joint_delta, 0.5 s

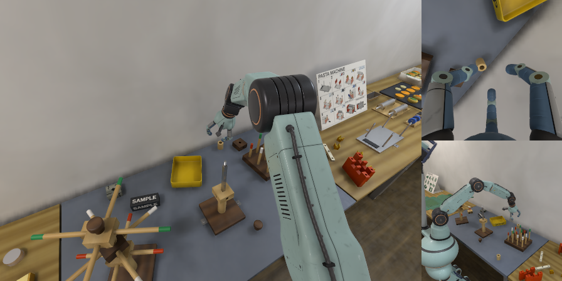R joints 21 43 73 21 41 -46, 646 -197 137, 35 8 -93, 92 18 36, 58, tips 0 -37 147, 32 19 147, -32 18 147. Torso joints 273. Base. Head -29 42. Camera 46 170 730, 65 -35 -67, -48 -88 0

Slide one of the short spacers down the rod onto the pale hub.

R506586433479450595499t500500500i500500500m500500500 B500500500 E501500
